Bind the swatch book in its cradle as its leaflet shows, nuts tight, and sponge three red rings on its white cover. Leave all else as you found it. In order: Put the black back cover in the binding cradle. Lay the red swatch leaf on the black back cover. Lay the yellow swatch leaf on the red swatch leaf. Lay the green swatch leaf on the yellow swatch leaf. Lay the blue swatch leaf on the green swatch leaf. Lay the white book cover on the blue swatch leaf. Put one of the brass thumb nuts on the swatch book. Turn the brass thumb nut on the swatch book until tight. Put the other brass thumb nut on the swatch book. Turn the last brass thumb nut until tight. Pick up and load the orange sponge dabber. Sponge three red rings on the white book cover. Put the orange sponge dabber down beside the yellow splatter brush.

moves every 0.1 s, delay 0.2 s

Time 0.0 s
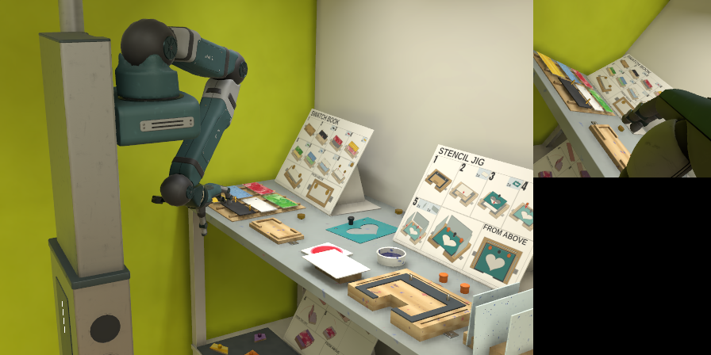C516 R466644667518588544543453577096t515488623i521606624m504606625e475548676

hold
B500500503
B499500511
B498500523
B497500534
B496500544
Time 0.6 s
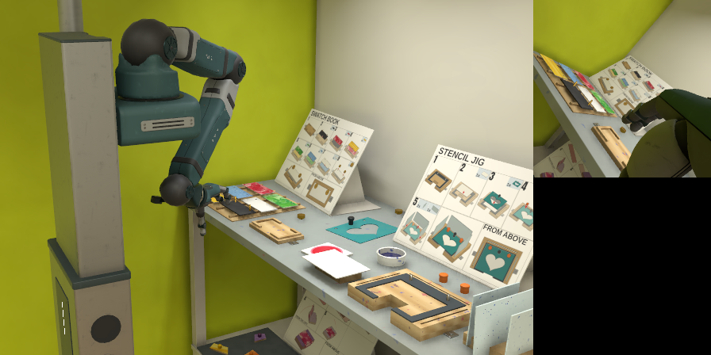C516 R463645668516588545541453578096t515488623i521606624m504606625e472548677

B495500553
R499500500 B495500561
B494500567
B494500572
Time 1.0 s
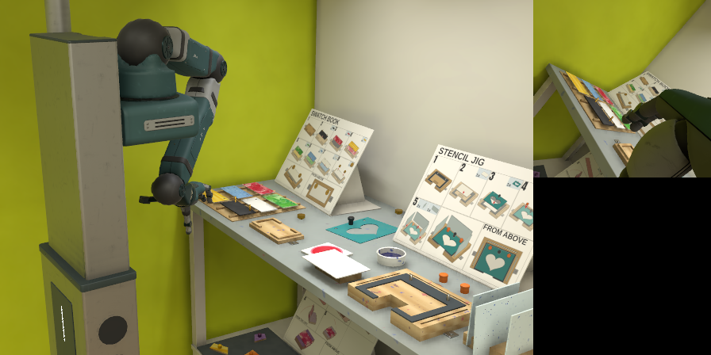C516 R449644672509588547528453584096t515488623i521606624m504606625e457548682

B494500576
B493499578
R500500500500500500500 B493499577
B493499576
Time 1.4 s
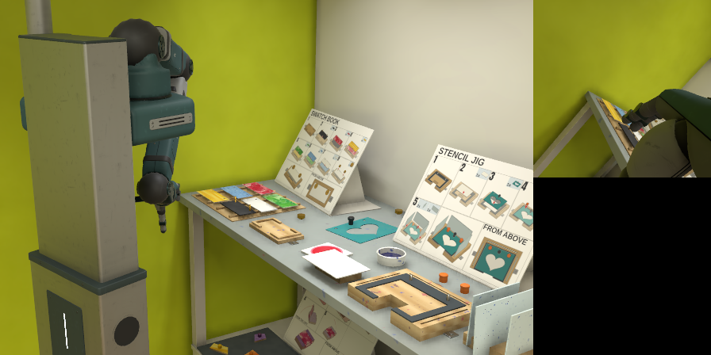C516 R429645674498588547508453588096t515488623i521606624m504606625e433548686

B494500573
B494500567
B495500561
B495500553
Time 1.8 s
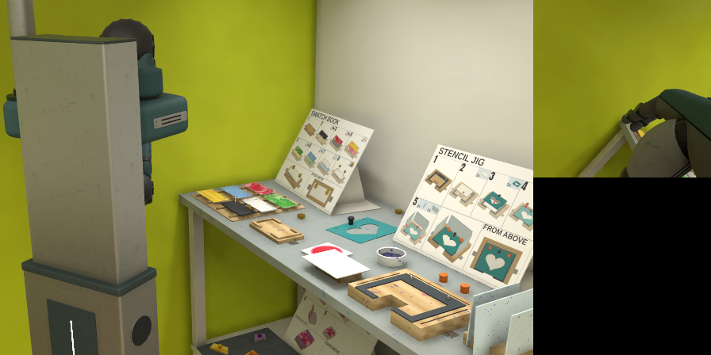C516 R409645671488588546488453587096t515488623i521606624m504606625e411548684

B496500544
B497500534
B498500524
B499500513
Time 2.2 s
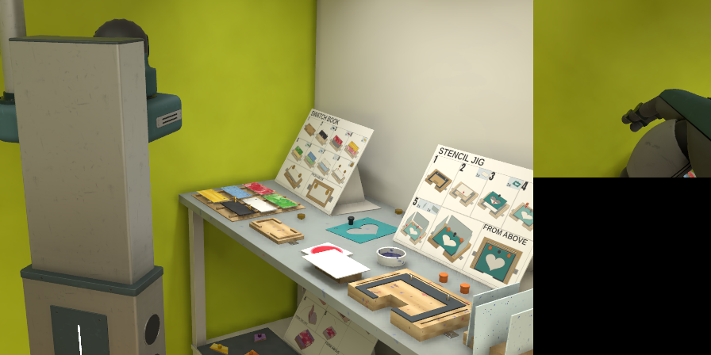C516 R396645667481588544476453585096t515488623i521606624m504606625e397548680

R501500500 B501500506
B504500509
B507500520
B512500532
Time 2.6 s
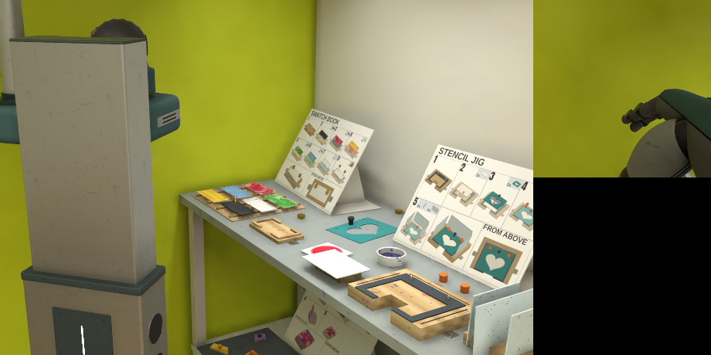C516 R394645667480588543473453584096t515488623i521606624m504606625e394548680

B516500542
R500500501 B519501552
B522501560
B524501565
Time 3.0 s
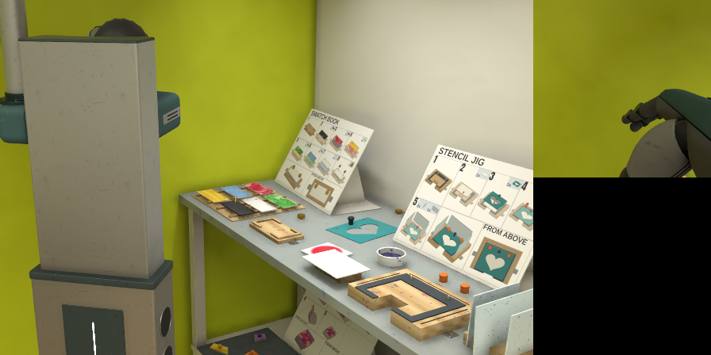C516 R386645670475588540463453580096t515488623i521606624m504606625e384548682

R499500500 B526502571
B528502576
B529502576
B529502576
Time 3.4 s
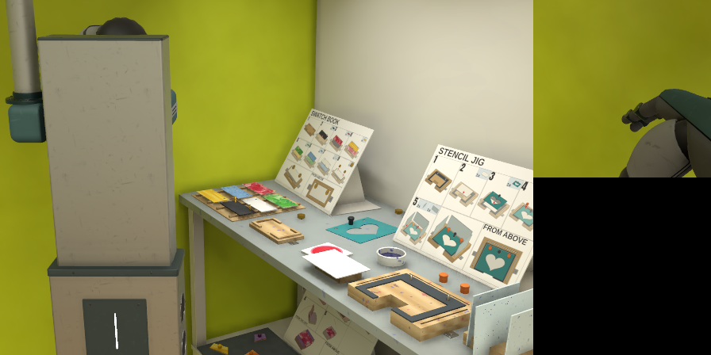C516 R371645672467588534447453570096t515488623i521606624m504606625e366548684

B528502576
B527502573
B526502569
B523502563
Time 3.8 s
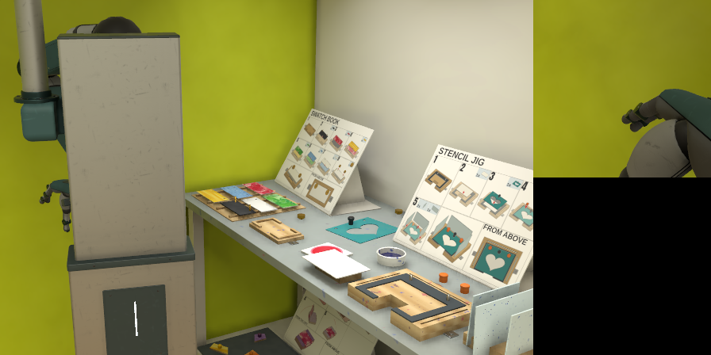C516 R355645671460588525432453556096t515488623i521606624m504606625e348548681

B520501554
B517501546
R501500500 B514501537
B510501527
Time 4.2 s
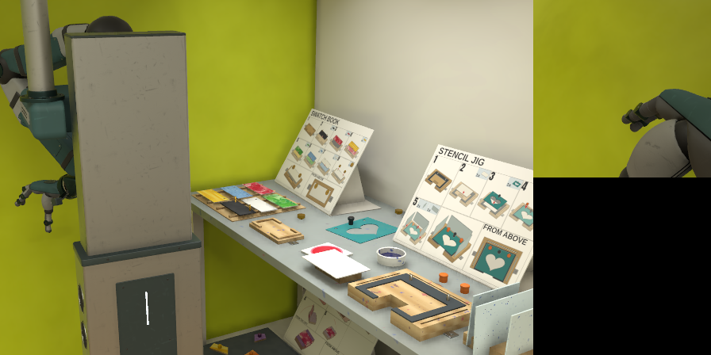C516 R343645667456588518423453544096t515488623i521606624m504606625e334548677

B506501516
R501499500
hold
hold
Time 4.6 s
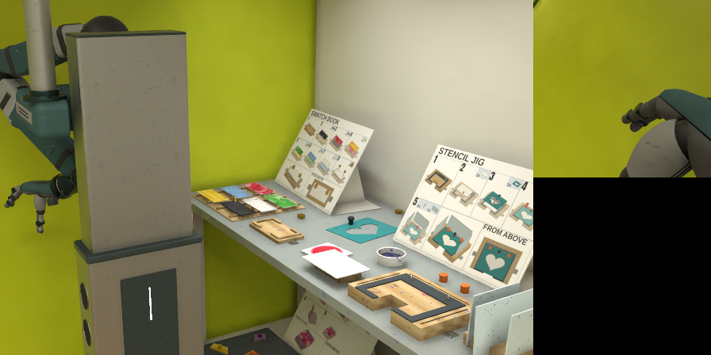C516 R340645666455588516421453539096t515488623i521606624m504606625e330548675

hold
R499500511500504499500t500508501i500493501m500492500 B500500500
R499501523499508498500t500512501i500488501m500488500
R501501536499513497500t500512501i500486501m500488500
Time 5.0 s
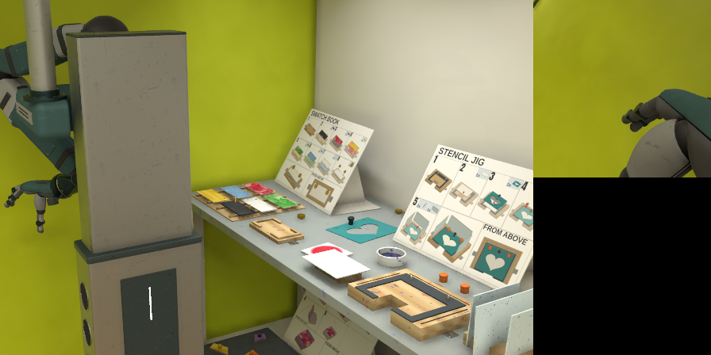C516 R340644668456588517422453541096t515489624i521604625m504605625e331547677

R504500547499516497500t500511500i500490500m500489500
R508499551498518497500t500511501i500494501m500497500
R513499551498518496500t500504500i500497500m500496500
R517498550498517496500t500512500i500493500m500496500
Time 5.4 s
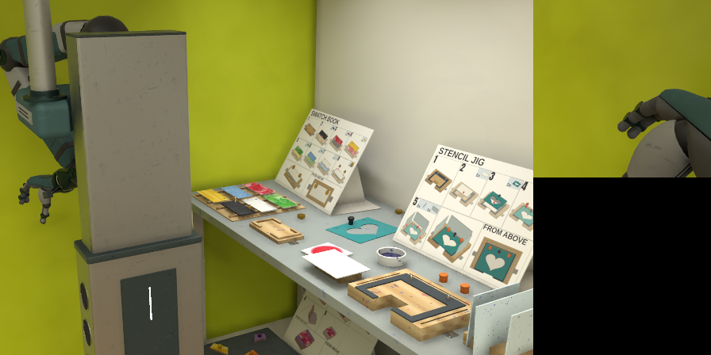C516 R342645687464590523431458559070t515505625i521589626m504591625e340539694

R521497549498517497500t501524497i500484499m500491499
R525497548498517497500t500504500i500499500m500497500
R528496546498516497500t500490500i500506500m500501500
R532495544498516497500
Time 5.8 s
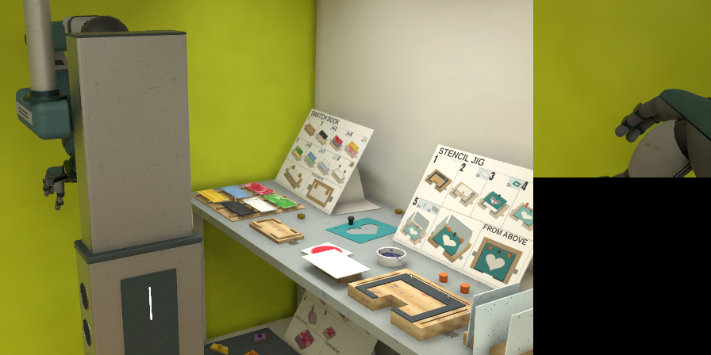C516 R351644708475593528447463576044t516522624i521578626m504585625e355530710

R535495541497516497500
R538494538497516498500
R541493536497515498500
R543493533497515498500
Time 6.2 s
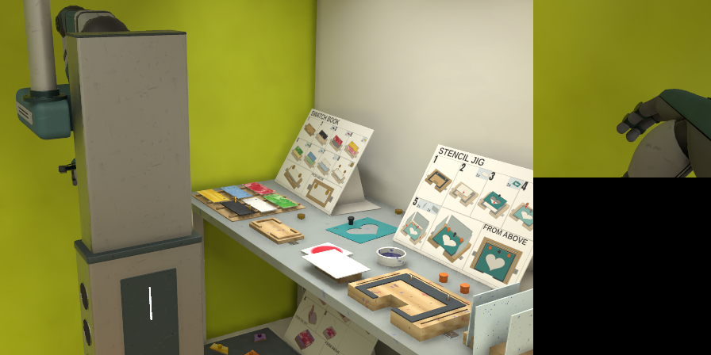C516 R366642726485595528466468588066t515506625i521588626m504588625e373520720

R545493530497515498500
R547493527498515498500
R548492524498514499500
R550491520497514499500
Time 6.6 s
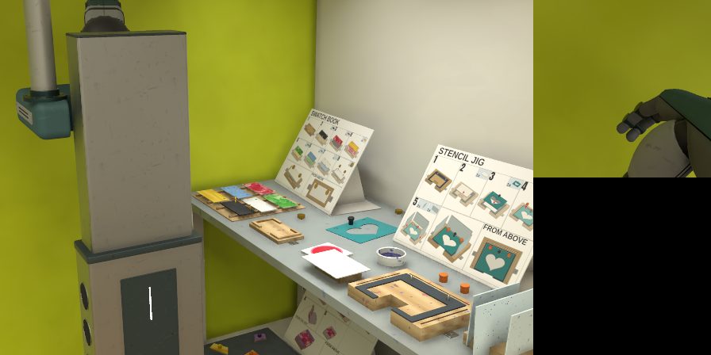C516 R385639739493596526486473595067t515506625i521588626m504588625e392512724

R552491517496514499500
R552491514497514499500
R553490511497514499500
R554490507497514499500
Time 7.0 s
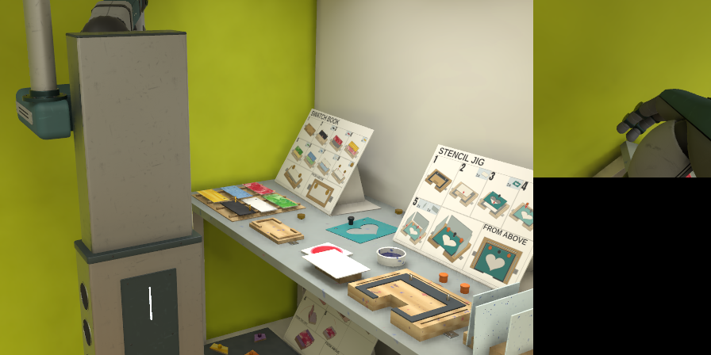C516 R407635746499597522507478597067t515506625i521588626m504588625e410504724

R554490504497514500500
R554489500497513500500
R554489497497513500500
R553489494497513500500
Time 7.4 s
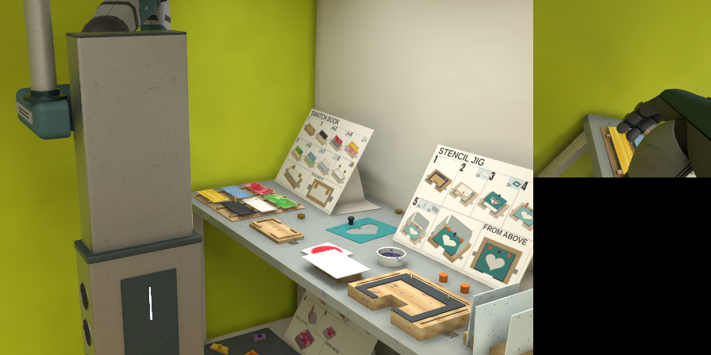C516 R430631748503598518527482595067t515506625i521588626m504588625e426496718

R554488491497513500500
R553488488497513500500
R552488485497513501500
R551488482497513501500
